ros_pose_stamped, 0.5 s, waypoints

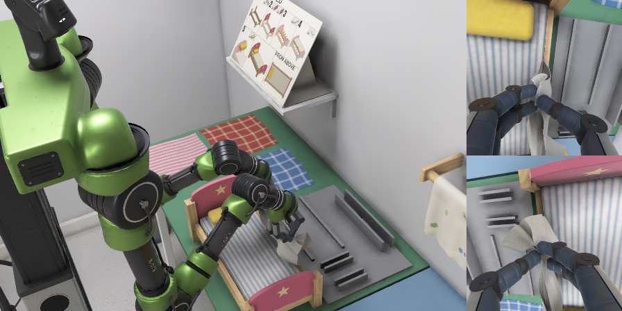R 502 -86 193, 14 0 -99, -99 1 -14, 0, tips 0 -12 143, 12 0 145, -12 8 143. L 504 66 194, 14 1 -99, 99 0 14, 0, tips 0 0 140, 12 -17 145, -12 -15 145. Base. Camera 4 -1011 1292, 29 74 -61, 90 -42 -8
right_pose: {position: {x: 0.5016, y: -0.0862, z: 0.1934}, orientation: {x: -0.703, y: 0.708, z: -0.048, w: 0.048}}
right_gripper: {position: 0.0000}
right_thumb: {thumb_x: 0.0000, thumb_y: -0.0124, thumb_z: 0.1428}
right_index: {index_x: 0.0115, index_y: -0.0003, index_z: 0.1449}
right_middle: {middle_x: -0.0115, middle_y: 0.0081, middle_z: 0.1434}
left_pose: {position: {x: 0.5038, y: 0.0664, z: 0.1942}, orientation: {x: 0.707, y: 0.704, z: 0.051, w: 0.047}}
left_gripper: {position: 0.0000}
left_thumb: {thumb_x: 0.0000, thumb_y: -0.0004, thumb_z: 0.1400}
left_index: {index_x: 0.0115, index_y: -0.0169, index_z: 0.1454}
left_middle: {middle_x: -0.0115, middle_y: -0.0149, middle_z: 0.1452}
base: {forward: 0.0000, left: 0.0000, turn_left: 0.000}

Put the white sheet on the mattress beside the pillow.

right_pose: {position: {x: 0.4393, y: -0.0856, z: 0.1447}, orientation: {x: -0.690, y: 0.691, z: -0.153, w: 0.153}}
right_thumb: {thumb_x: 0.0000, thumb_y: 0.0046, thumb_z: 0.1348}
right_index: {index_x: 0.0115, index_y: -0.0161, index_z: 0.1366}
right_middle: {middle_x: -0.0115, middle_y: -0.0008, middle_z: 0.1394}
left_pose: {position: {x: 0.4409, y: 0.0670, z: 0.1450}, orientation: {x: 0.695, y: 0.686, z: 0.152, w: 0.152}}
left_thumb: {thumb_x: 0.0000, thumb_y: -0.0124, thumb_z: 0.1340}
left_index: {index_x: 0.0115, index_y: -0.0012, index_z: 0.1396}
left_middle: {middle_x: -0.0115, middle_y: -0.0010, middle_z: 0.1393}
base: {forward: 0.0000, left: 0.0002, turn_left: 0.000}
